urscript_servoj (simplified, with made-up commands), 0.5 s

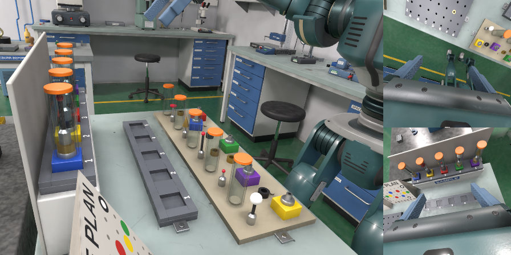R joints 114 50 -97 109 -110 80 -111, 554 -229 1183, 66 -9 -75, -15 -99 -1, 107. L joints -26 130 41 117 126 -82 47, 370 251 1159, 0 0 -100, 0 -100 0, 110. Torso joints 441. Base. Camera 794 304 1213, -49 -76 -42, -86 51 8
right: servoj([1.9902, 0.8751, -1.6931, 1.9005, -1.9243, 1.3878, -1.9364])
right: rq_move(8)
left: servoj([-0.4478, 2.2720, 0.7195, 2.0350, 2.1938, -1.4243, 0.8190])
left: rq_move(0)
set_torso([0.441])
set_base([0.000, 0.000, 0.0000])

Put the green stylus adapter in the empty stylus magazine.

right: servoj([1.8907, 0.9044, -1.7164, 2.0508, -1.8287, 1.4330, -1.8257])
right: rq_move(117)
